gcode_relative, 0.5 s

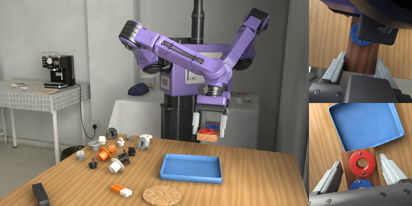R 561 -215 95, 26 -22 -94, -64 -76 0, 80. L 478 -145 95, 38 -32 -87, -65 -76 0, 63. Camera 1406 -712 406, -92 33 -21, 34 94 0

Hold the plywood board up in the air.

T1 G91 G1 X-5.0 Y-8.2 Z34.9 A-0.3 B-0.1 C-1.1 S79.6
T2 G91 G1 X0.0 Y0.0 Z0.0 A0.0 B0.0 C0.0 S53.4
